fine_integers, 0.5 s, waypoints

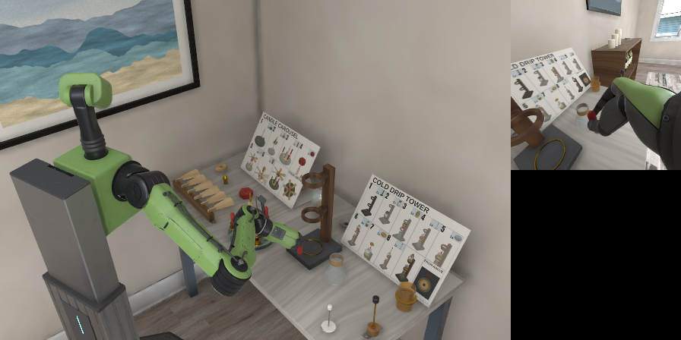R 414 -473 939, 63 -12 -77, -10 -99 8, 5, tips 15 31 124, 16 59 125, 7 45 63, -10 43 56. Base. Camera -667 -1070 2052, 68 48 -55, 55 -83 -4
41379,-47252,93852,28586,-1002,10197,521,1536,3139,12377,1575,5858,12520,660,4462,6293,-1016,4322,5600,0,0,0

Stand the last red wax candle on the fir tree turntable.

43588,-36665,92060,30271,4320,10262,0,1608,3910,12171,1671,5067,12237,655,4469,6293,-1015,4330,5603,21,0,-11
